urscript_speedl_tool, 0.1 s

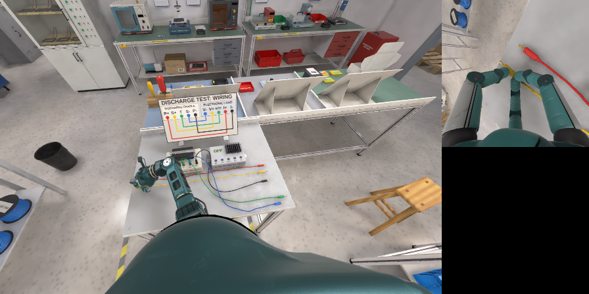R -401 753 327, -54 84 -9, 83 54 14, 7, tips 0 -21 153, 6 4 150, -6 4 150. Base. Camera 791, 0 79 61, 100 0 0

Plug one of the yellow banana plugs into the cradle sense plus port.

speedl(in_tool([-0.004, -0.026, -0.040, 0.00, 0.00, 0.00]), a=5)
rq_move(255)
set_thumb([0.000, 0.000, 0.000])
set_index([0.000, 0.000, 0.000])
set_middle([0.000, 0.000, 0.000])
set_base([0.000, 0.000, 0.00])
